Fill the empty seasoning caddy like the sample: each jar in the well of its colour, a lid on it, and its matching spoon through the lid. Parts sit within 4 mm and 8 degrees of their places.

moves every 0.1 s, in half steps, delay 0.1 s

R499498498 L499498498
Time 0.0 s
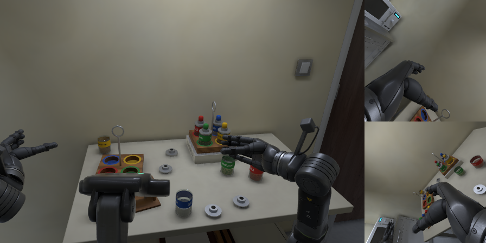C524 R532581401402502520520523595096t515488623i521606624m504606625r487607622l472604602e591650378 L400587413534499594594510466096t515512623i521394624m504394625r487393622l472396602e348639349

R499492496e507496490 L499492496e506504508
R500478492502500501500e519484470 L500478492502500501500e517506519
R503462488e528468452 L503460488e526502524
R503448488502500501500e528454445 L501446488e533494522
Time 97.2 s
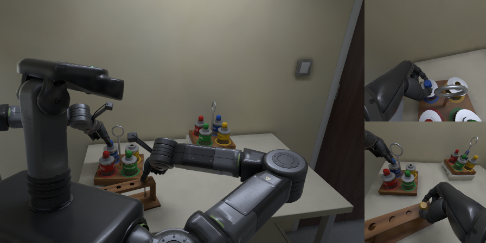C524 R474630435455589513527500596010t514528624i516560626m507544566r490540559l478540553e562586375 L429630489540590516537500407011t515472625i516437626m507455562r490457556l478458551e348579424

R501434498 Lt500502500i500498500
R501434498m500501497r500501499l500501498 Lt500502500i500498500
R501430498 Lt500508500i500492500m500501504r500502503l500502503
R501426498 Lt500510500i499489500m500502507r500503504l500501503
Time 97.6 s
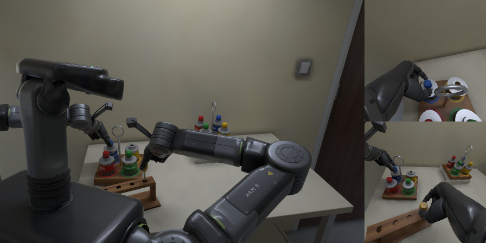C524 R474618435455589513527500596010t515528624i515560625m507545563r490541557l478541551e562580374 L429630489540590516537500407015t515474625i516434626m507455562r490457556l478458551e348579424

R499428502t503520494r499501499 L501490498m500501508r500502506l501502506
R497438512 L501478496m500501507l501500504
R488454534e477474516 L499462496502498501500l500500503e502494499
R476470564e461480535 L492452492500494500500m500500503r500500502l500500502e498484493
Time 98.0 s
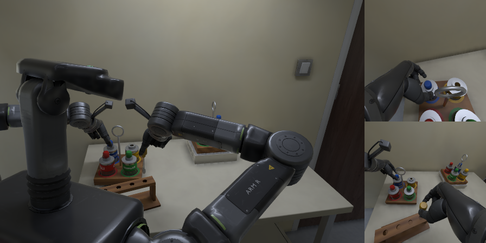C524 R473605437455589512527500596010t515528624i515560625m507545562r490542556l478542551e560573374 L429627489540590516538500407028t515483625i515423626m507457572r490460562l479460557e348579424

R466482590 L477452485500486500500r500500502e487482486
R463490604 L457462475500476500500r500500502e481484480
R461496610 L443476467500468500500r500500502l500500501
R459500609 L437484464500464500500
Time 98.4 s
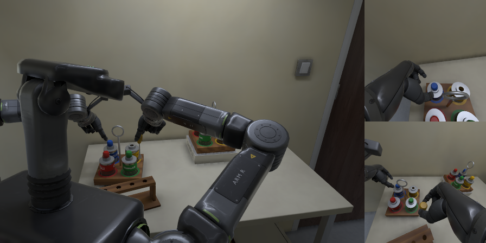C524 R467602455455589512527501596010t515528624i515560625m507545562r490542556l478542551e550570382 L423619486538590521548500412029t515484625i515423626m507456574r490460565l478460558e346576422

R461502610 L437488464500464500500
R461506610 L437492464500464500500l501501501
R465510604 L439494464500466500500
R468512593 L445498468499468502500
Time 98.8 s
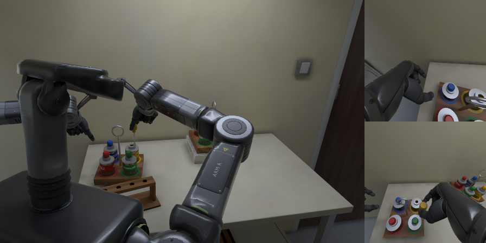C524 R458603477455589511527501596010t516528624i515560625m507545562r490542556l478542551e535573393 L411618480532590530568500426029t515484625i515423626m507456574r490460566l479461559e340577417

R476514572 L454498472499476502500
R484516550 L467498478499484502500
R492512527 L479498486500492500500
R499506510 L492498492500496500500
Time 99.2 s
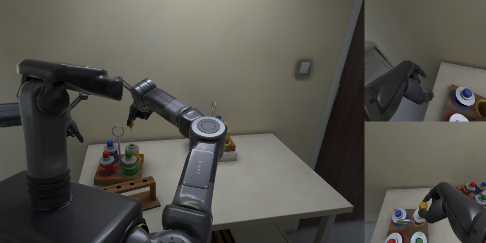C524 R454606490455589512527501596010t516528624i515560625m507545562r490542556l478542551e520577400 L402618476527590534578500437029t515484625i515423626m507456574r490460566l479461560e336578414

hold
hold
hold
R501498498
hold
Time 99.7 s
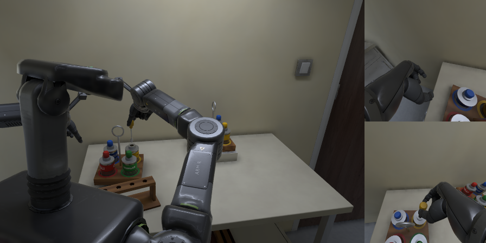C524 R454607491455588512527500596010t516528624i515560625m507545562r490542556l478542551e519577400 L401618475527590534579500438029t515484625i515423626m507456574r490460566l479461560e336579413

hold
hold
R499504496
R499514498
R499526498
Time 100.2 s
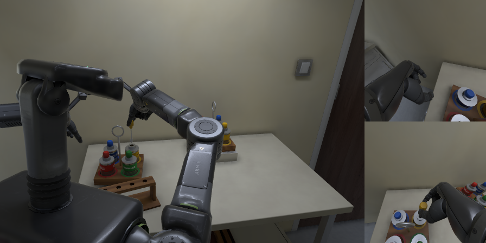C524 R453607491455588513527500596010t516528624i515560625m507545562r490542556l478542551e519578400 L401618475527590534579500438029t515484625i515423626m507456574r490460566l479461560e336579413

R501534498
R501546496
R503558497
R501562496
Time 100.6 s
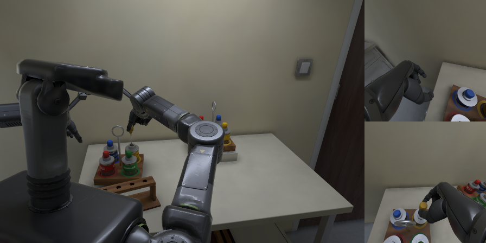C524 R453614491455588512527500596010t516528624i515560625m507545562r490542556l478542551e520581401 L401618475527590534579500438029t515484625i515423626m507456574r490460566l479461560e336579413

R501560498
R501548498
R501536498
R499520498
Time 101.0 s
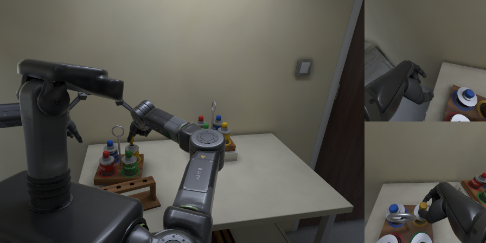C524 R453626492455589512527500596010t516528624i515560625m507545562r490542556l478542551e521587402 L401618475527590534579500438029t515484625i515423626m507456574r490460566l479461560e336579413

R501512496
R501504496
hold
hold
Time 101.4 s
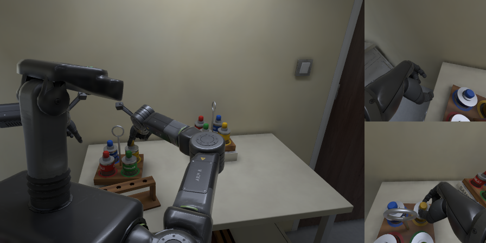C524 R453630491455588513527500596010t516528624i515560625m507545562r490542556l478542551e521588402 L401618475527590534579500438029t515484625i515423626m507456574r490460566l479461560e336579413

R501496498
hold
Rt501510497i502490497
Rt499500500i500499500
Rt500499500i500501500
Rt500499500i499502500
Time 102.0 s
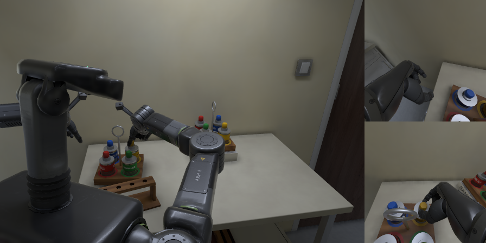C524 R453630492455588512527500596012t515526624i515561626m507545562r490542556l478542551e521589402 L401618475527590534579500438029t515484625i515423626m507456574r490460566l479461560e336579413

Rt501499500i500502500
Rt501498500i500502500
Rt500492500i500510500m500499504r500500503l500499503
Rt500489500i500514500r500499504
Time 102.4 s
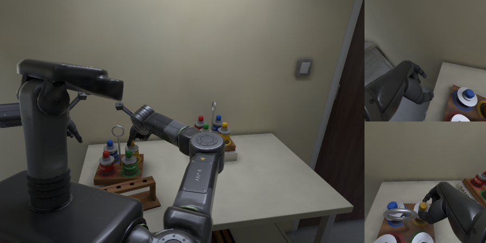C524 R453630492455588512527500596015t516524624i515564626m507545562r490542556l478542551e521589402 L401618475527590534579500438029t515484625i515423626m507456574r490460566l479461560e336579413

Rt500492500m500499508r501497504l501498506
Rt500497500m500499507r500499505
Rr500500504l500500503
Rm499500504r500501503l500500502
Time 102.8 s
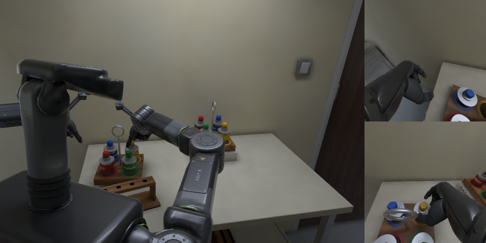C524 R453630492455588513527500596030t516516624i515577626m507543571r490540562l479539557e521589402 L401618475527590534579500438029t515484625i515423626m507456574r490460566l479461560e336579413

R501490496r500500502l500500502
R501476496r500500502
R507460496502502501500
R517452492502506501500r500500501
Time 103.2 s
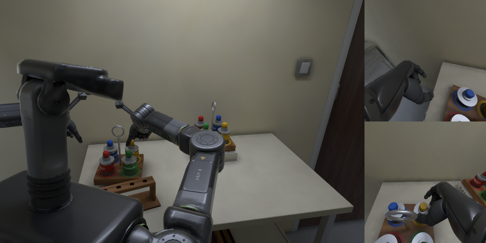C524 R453627491455588513527500596030t515516624i515578626m506544574r490540565l478539559e521588402 L401618475527590534579500438029t515484625i515423626m507456574r490460566l479461560e336579413

R538454484500514500500
R566462473500524500500
R589474465500532500500
R600484462500536500500
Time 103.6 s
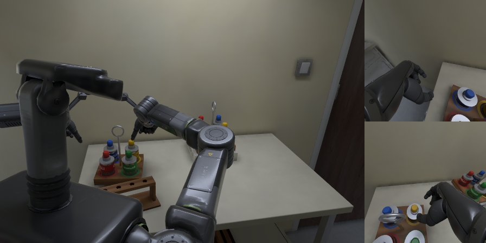C524 R462619488457588518538500592030t515516624i515578626m506544574r490540566l478540559e526582399 L401618475527590534579500438029t515484625i515423626m507456574r490460566l479461560e336579413

R601490460500538500500
R601492460500538500500
R596496462500536500500
R586498466498530499500
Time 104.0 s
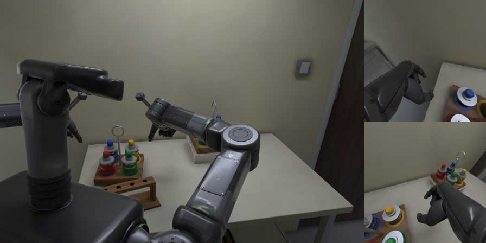C524 R482617481463588529561499579030t515516624i515578626m506544574r490540566l478540559e540578392 L401618475527590534579500438029t515484625i515423626m507456574r490460566l479461560e335579413

R568500471498522499500
R552500479498514499500
R530500488500508500500
R514498494
